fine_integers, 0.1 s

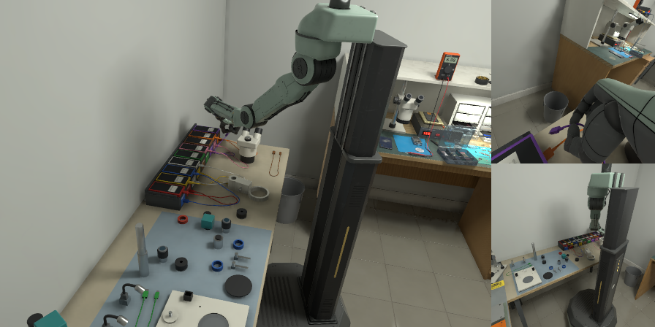R 309 -653 834, 8 -31 -95, -96 -26 0, 0, tips 22 46 129, 25 63 131, 8 54 76, -14 51 68. Base. Camera 406 1177 1745, -9 -85 -52, -100 7 6
30914,-65292,83375,23215,-17693,3796,0,2193,4603,12852,2498,6299,13127,838,5394,7594,-1373,5130,6754,0,0,0

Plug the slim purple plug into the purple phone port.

28311,-66831,85165,23762,-17063,3870,0,2306,5232,12549,2617,5589,12722,835,5345,7646,-1368,5070,6796,11,0,5
